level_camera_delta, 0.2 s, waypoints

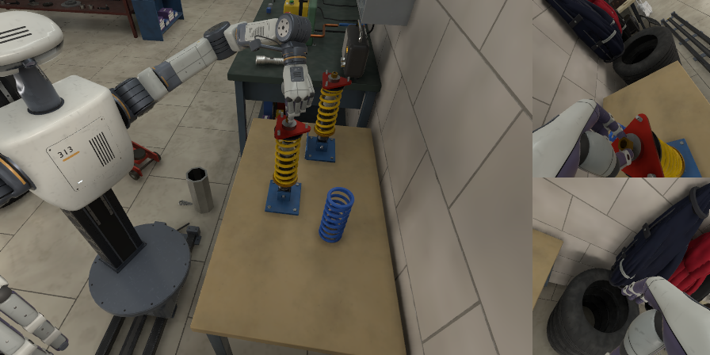R -272 345 112, 0 100 0, 86 0 -52, 96, tips 15 -12 123, 21 106 124, 4 106 125, -13 107 122, -28 104 102. L 68 484 691, 0 100 0, -12 0 99, 5, tips 15 -33 124, 15 -61 125, 7 -45 63, -10 -41 57, -22 -41 51. Base. Camera 840, 0 73 69, 100 0 0

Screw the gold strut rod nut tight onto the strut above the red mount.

R500500500 L499499499500561500495t502479492i504522491m500500500r499500500l500499500 B500500500
